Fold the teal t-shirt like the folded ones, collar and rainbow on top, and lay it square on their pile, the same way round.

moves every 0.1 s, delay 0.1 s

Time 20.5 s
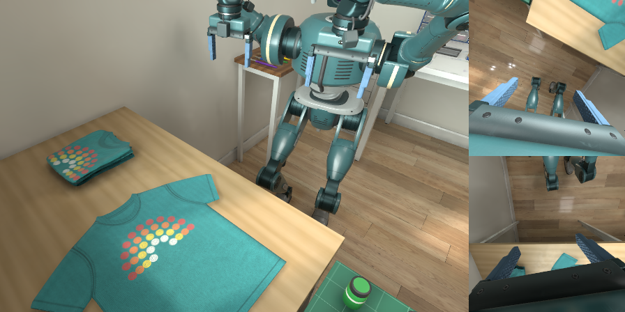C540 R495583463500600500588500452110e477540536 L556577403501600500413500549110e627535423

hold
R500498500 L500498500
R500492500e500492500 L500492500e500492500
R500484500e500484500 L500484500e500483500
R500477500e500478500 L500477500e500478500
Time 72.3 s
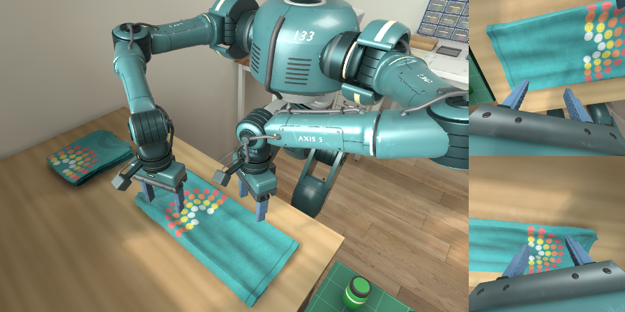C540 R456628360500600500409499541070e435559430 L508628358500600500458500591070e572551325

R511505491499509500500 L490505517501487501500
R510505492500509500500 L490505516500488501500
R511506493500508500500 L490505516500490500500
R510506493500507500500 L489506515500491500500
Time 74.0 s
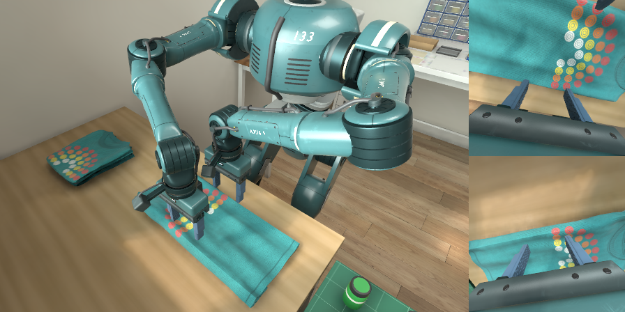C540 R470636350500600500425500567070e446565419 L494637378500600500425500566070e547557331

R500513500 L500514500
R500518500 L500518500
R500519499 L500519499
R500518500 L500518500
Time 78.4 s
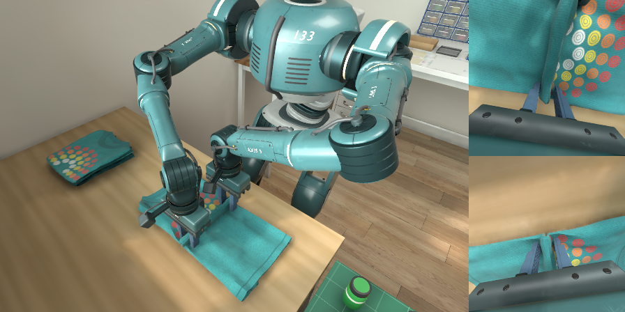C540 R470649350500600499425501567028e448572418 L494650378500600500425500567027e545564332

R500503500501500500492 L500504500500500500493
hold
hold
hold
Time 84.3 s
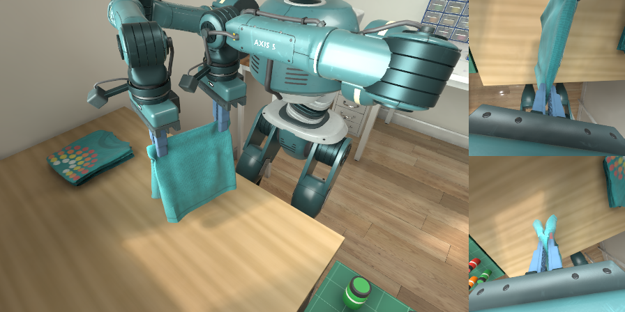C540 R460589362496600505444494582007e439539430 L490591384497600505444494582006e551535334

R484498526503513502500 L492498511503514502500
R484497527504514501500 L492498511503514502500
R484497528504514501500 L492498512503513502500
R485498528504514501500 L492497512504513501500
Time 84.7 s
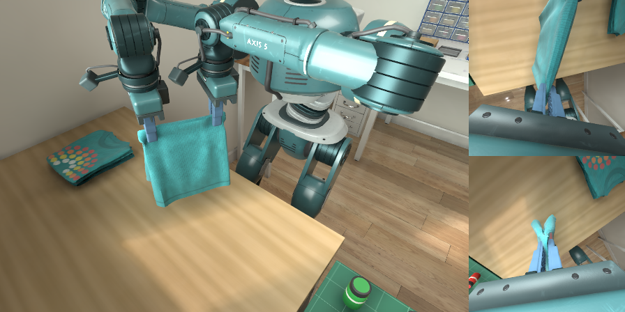C540 R452588374496599511462488592007e433537439 L487589389495599511463488592006e548537335

R486499529504513502500 L491498513504513501500
R487499529504513501500 L491499513504514501500
R487498529504513501500 L491499513503514501500
R488498529504514501500 L491499513503513501500
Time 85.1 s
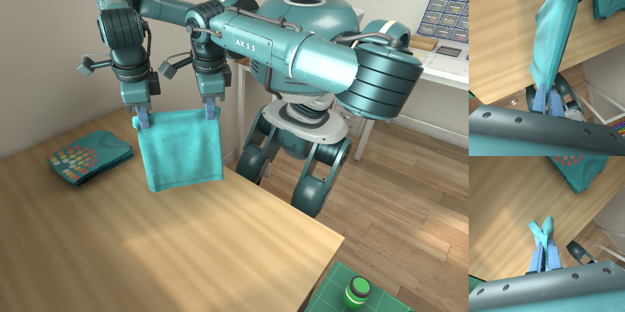C540 R447587386497598517480483597007e429537448 L483589394497598518481482597006e544539336

R489498530504513501500 L491499513504512500500
R490499530504513500500 L492498513504512500500
R490499530504513500500 L492499514504513500500
R492499529504512500500 L492499514504512500500
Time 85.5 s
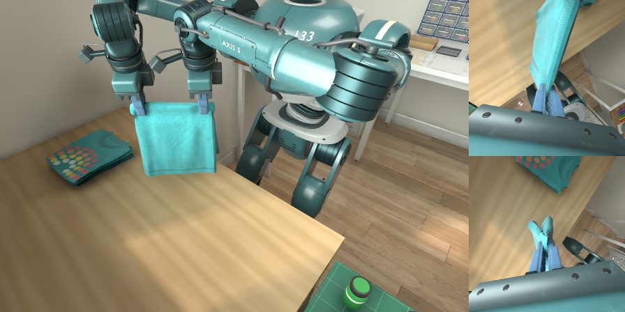C540 R442587399500597523499477597007e425537458 L480588400500597523498477597006e538542339

R492499528504511500500e497494524 L492499514503512500500
R493499528504511499500e500489524 L493499514503511500500
R494499527504511499500 L493500514503511500500e488502509
R495499526503510500500 L493500513503510500500
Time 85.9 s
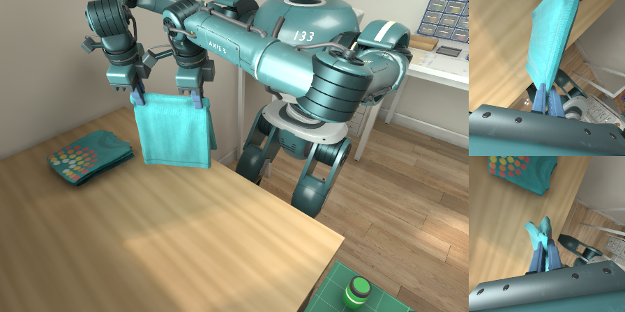C540 R440587409504596527512473595007e423535468 L477588405504596527513473595006e532544343

R496499524503510500500 L493499513503509500500
R497499523503509499500 L494499512503508499500
R497500522503508499500 L495500512503508499500
R497500520503507500500 L495500511502508499500
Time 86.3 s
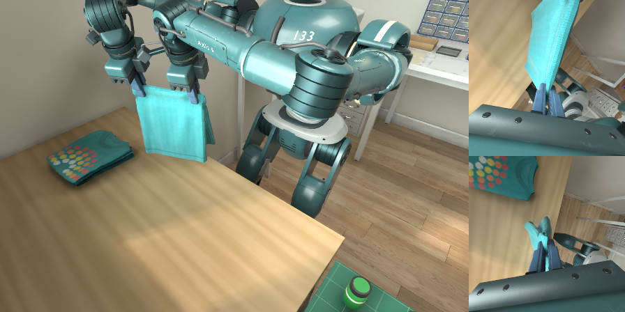C540 R438586421509595530526468591007e422535477 L474587411509595531526468591006e527545347

R498500517502506500500 L496500509502507500500
R499499510501504500500 L498500506
R500500504501502500500
R500500500
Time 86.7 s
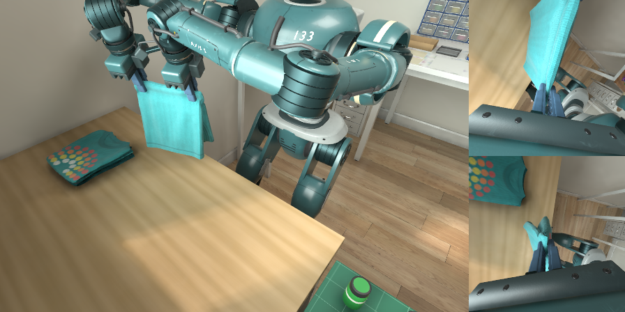C540 R437586427511594531532467589007e422537484 L472588414512594532532466588006e524547350

hold
hold
hold
Re504489501
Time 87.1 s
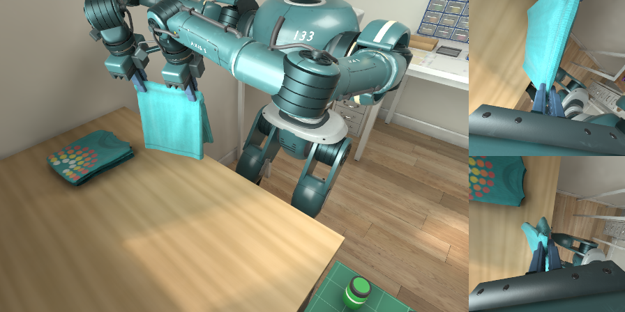C540 R437586427512594532532466588007e422537483 L472588414511594532532466588006e524547350

Re508479501
R499499501500501500500e511474501
Re512474500
Re514473499
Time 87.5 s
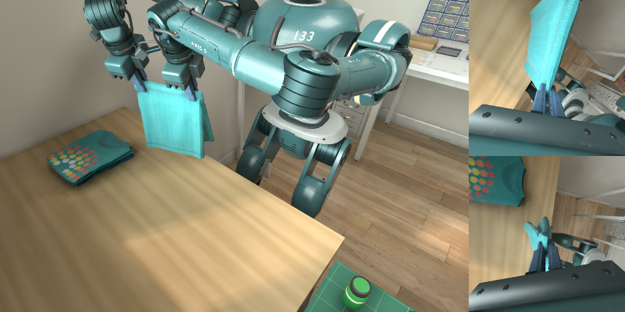C540 R437586427512594532532466588007e425530484 L472588414511594532532466588006e524547350

Re515473497
R499499501e517473496
Re518473494
R499500501500501500500e520473493
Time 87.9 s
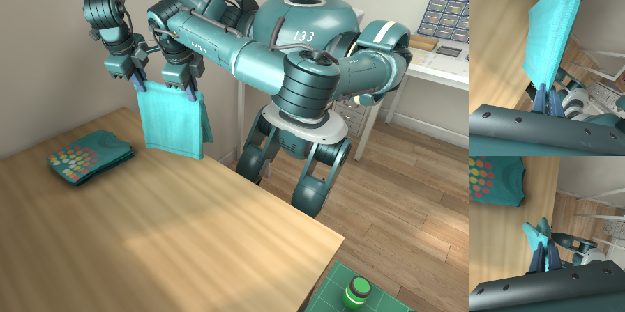C540 R437586427512594532532466588007e431519482 L472588414511594532532466588006e524547350

Re516479493
L500500500
hold
hold
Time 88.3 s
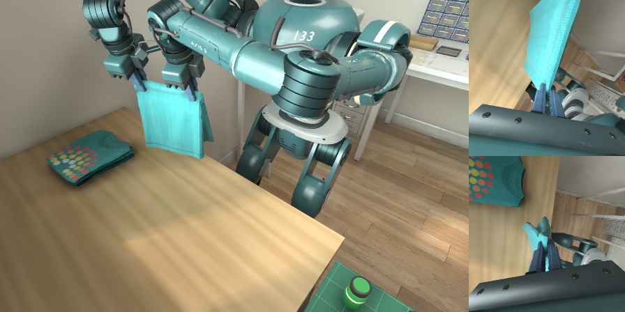C540 R437586427512594532532466588007e437511480 L472588414511594532532466588006e524547350

hold
hold
B500499499
B505497494
B510494488
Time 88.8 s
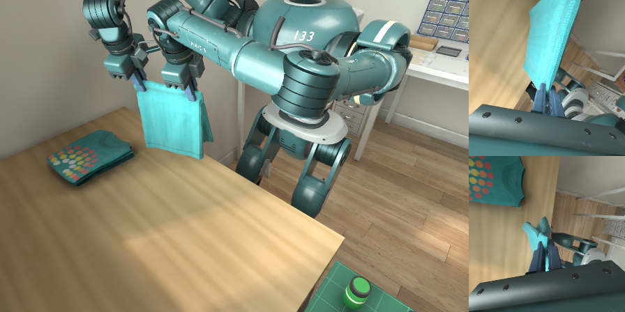C540 R437586427512594532532466588007e437511480 L472588414511594532532466588006e524547350

R498500500 B510493488
hold
B501499499
B501500499
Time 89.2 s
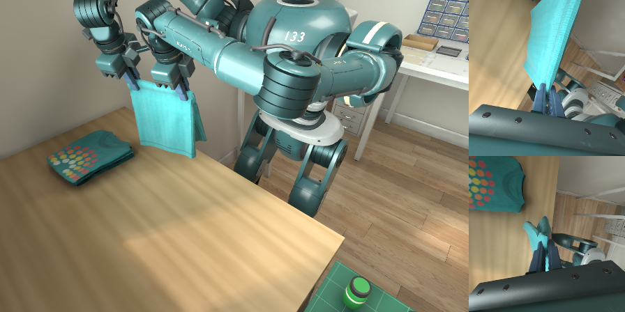C540 R432587429513594532535466587007e434511483 L467588415512594532535466587006e517547350

B502499498
B503498496
B504498495
B505497494
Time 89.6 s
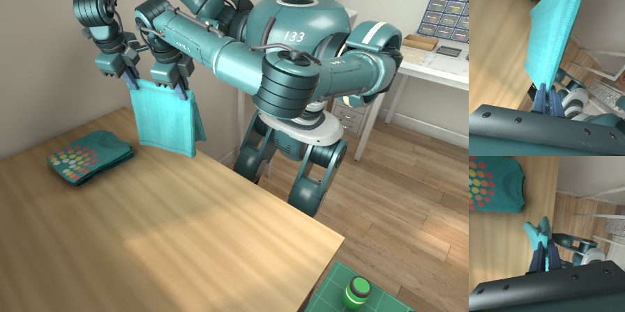C540 R432586429513594531535466587007e433511483 L467588415512594532535466587006e516547350

B505496494
B506496493
B507496492
B507495492
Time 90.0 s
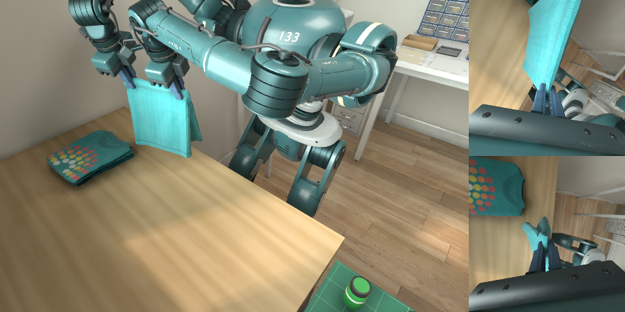C540 R429586431514594531537466587007e432511484 L463588417513594531537466587006e512547350

B507495491
B508495490
B509495490
B509494490
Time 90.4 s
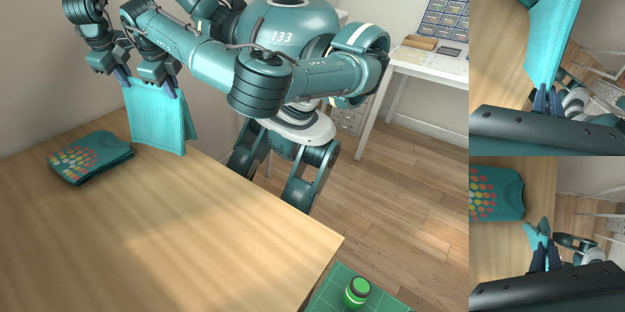C540 R425586433515594531539466586007e429511486 L459588418514594531539466586006e506547350

B509494489
B509494489
B509494489
B510493489
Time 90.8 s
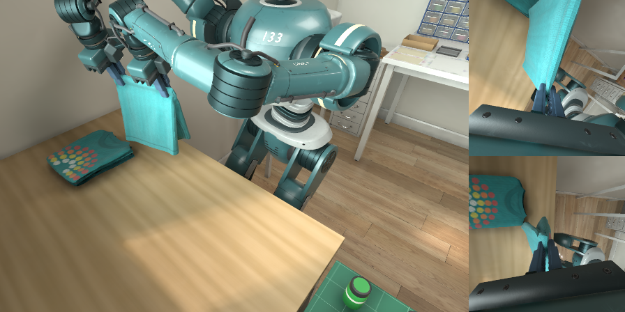C540 R420586436516594530542466584007e426511489 L454588419515594531542466584006e498547350

B510493488
B509494489
R500500500 B509494489
B509494490
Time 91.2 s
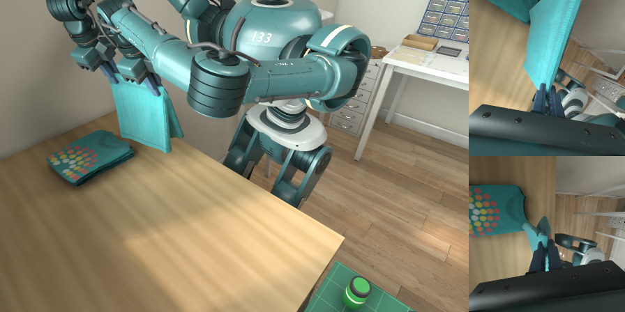C540 R415586439517594530544466583007e422511492 L448588421516594530544466583006e490547350

B509494490
B508495490
B507495490
B507496491
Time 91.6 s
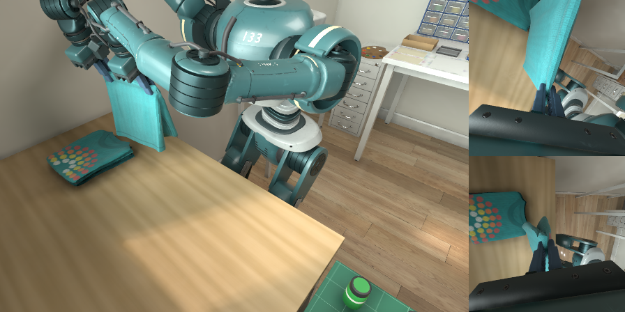C540 R411586441517594529547466582007e420511494 L443588423517594530547466582006e483547351

B507496492
B506496493
B505496494
B505497495
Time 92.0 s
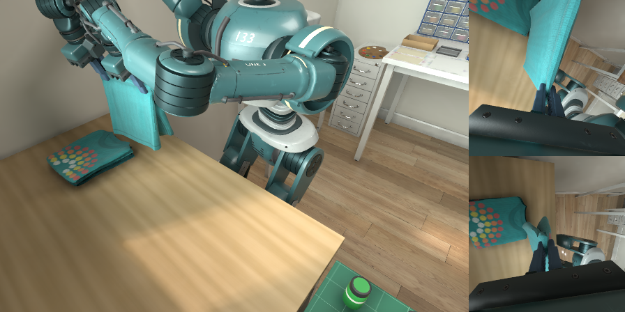C540 R407586444518594529549466580007e417511496 L439588425517594529549466580006e478547352

B504497495
B503498496
B502499497
B502499498
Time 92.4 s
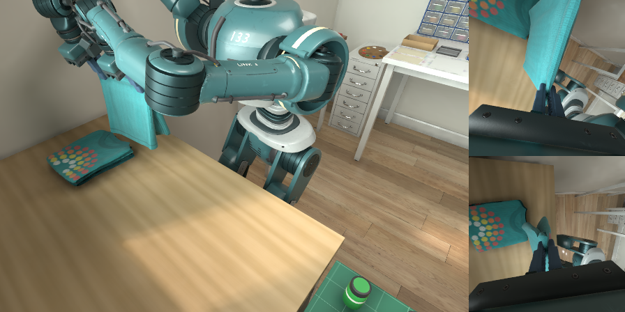C540 R405586445519594529550466580007e416511498 L437588426518594529550466580006e474547352

hold
hold
hold
hold
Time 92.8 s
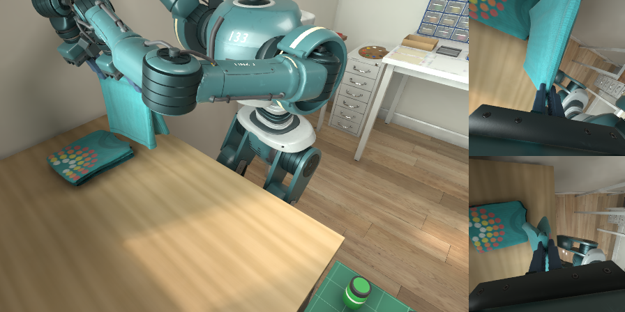C540 R405586446519594529550466580007e416511498 L436588426518594529550466580006e473547352

hold
hold
hold
hold
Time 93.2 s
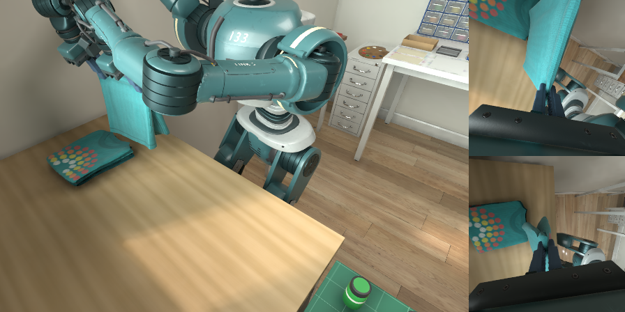C540 R405586446519594529550466580007e416511498 L436588426518594529550466580006e473547352

hold
R500500500 L500500500
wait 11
R500500499
R501500498 L501500498 B500498500
R503500496 L503500496 B500496499
R504500495500500500500 L505500494500500500500 B501494498
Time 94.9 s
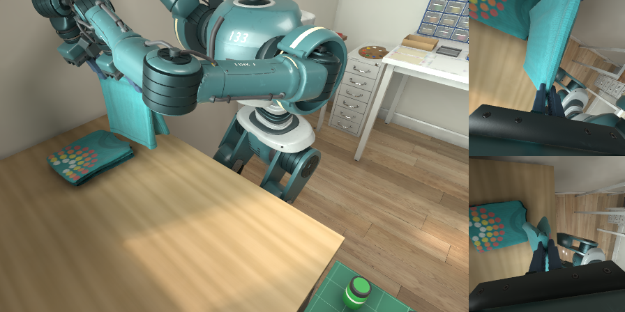C540 R405586445519594529550466579007e416511498 L436588426518594529550466579006e473547352

R505500493 L506500493 B501492497
R506500490 L507500490500499500500 B501490497
R507500488500499500500 L508500489 B501488496
R509500487 L510500488 B501487496
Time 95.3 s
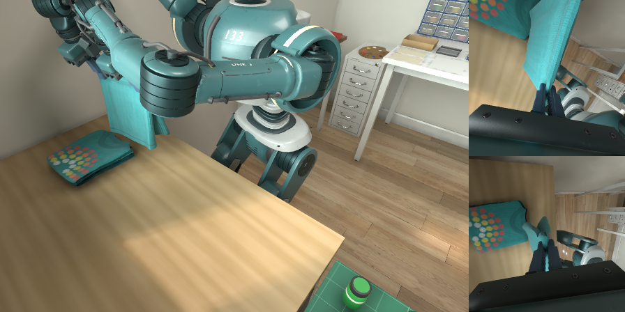C540 R405586445519594529550466579007e414510498 L436588426518594529550466580006e473547351

R510500486 L511500487 B501486495
R510500485500500500500 L511500485500499500500 B501485495
R510500484500499500500 L512500485 B502484495
R510500484 L512500485 B502483495
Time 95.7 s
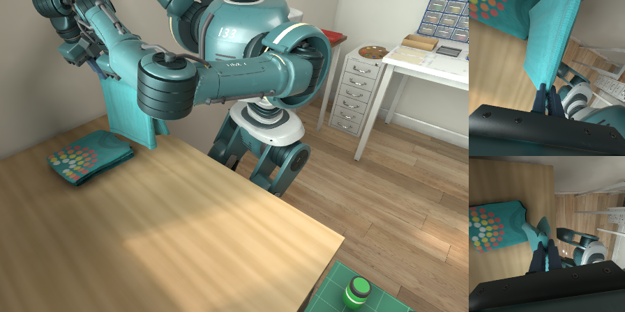C540 R405586445519594529550466579007e411509499 L437588426517594529550466580006e472548351

R511500484500499501500 L512500485500500499500 B501483495
R511500485 L512500485500499499500 B501484495
R511500485 L512500486e514498486 B501485495
R509500485500500500500 L511500486 B502485495
